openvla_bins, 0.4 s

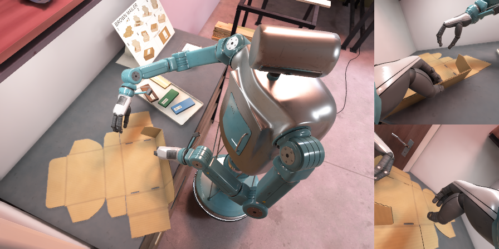R -276 14 993, -13 86 50, -29 45 -85, 28, tips 15 26 124, 21 68 125, 4 69 125. L -108 110 1005, -30 2 95, 95 1 30, 0, tips 13 -33 123, 21 -44 122, 5 -47 123. Base. Camera 957, 5 -55 -83

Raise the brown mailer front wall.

88 110 147 119 75 130 75 128 128 128 128 128 128 128 128 128 128 128 127 128 128 128 0 129 128 129 128 127 129 128 129 127 128 128 128
